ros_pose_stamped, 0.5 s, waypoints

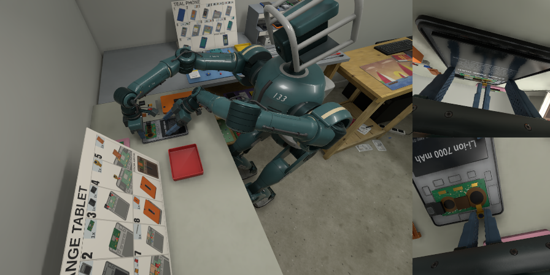R 618 -166 872, -1 0 -100, 17 99 0, 12. L 500 -171 873, 76 -12 -64, 16 99 0, 86. Base. Camera 571 426 1516, -25 -56 -79, -91 42 -1
right_pose: {position: {x: 0.6180, y: -0.1655, z: 0.8724}, orientation: {x: -0.084, y: -0.996, z: 0.001, w: 0.004}}
right_gripper: {position: 0.0118}
left_pose: {position: {x: 0.5002, y: -0.1708, z: 0.8732}, orientation: {x: 0.070, y: 0.902, z: -0.033, w: 0.425}}
left_gripper: {position: 0.0864}
base: {forward: 0.0000, left: 0.0000, turn_left: 0.000}

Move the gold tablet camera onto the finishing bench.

right_pose: {position: {x: 0.6171, y: -0.1778, z: 0.8913}, orientation: {x: -0.084, y: -0.996, z: 0.002, w: 0.004}}
right_gripper: {position: 0.0000}
left_pose: {position: {x: 0.4993, y: -0.1707, z: 0.8629}, orientation: {x: 0.072, y: 0.907, z: -0.033, w: 0.414}}
base: {forward: -0.0001, left: 0.0002, turn_left: 0.000}
